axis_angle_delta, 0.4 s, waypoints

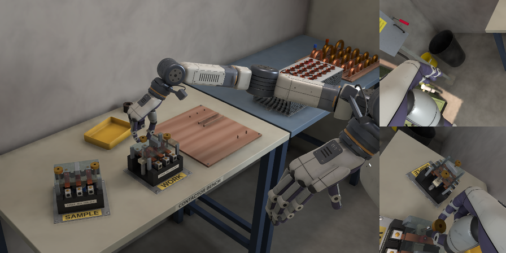R 758 -306 143, 0 -1 -100, 94 35 0, 10, tips 15 29 124, 16 64 125, 7 44 63, -10 43 56, -22 42 51. L 527 337 390, 0 0 -100, -100 0 0, 96, tips 15 12 123, 21 -106 124, 4 -106 125, -13 -107 122, -28 -104 102. Base. Camera 836 895 904, -16 -84 -51, -99 17 3

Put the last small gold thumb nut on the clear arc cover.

right position: 0.3 0.5 -1.7; rotation: -0.25 0.84 0.48 0.2; gripper: 0.0; thumb: 0.1 1.1 -0.3; index: 0.1 -0.9 -0.2; ring: 0.0 0.0 0.0; little: 0.0 0.0 0.0
left position: 0.0 -0.1 0.0
base: 0.0 0.0 0.0
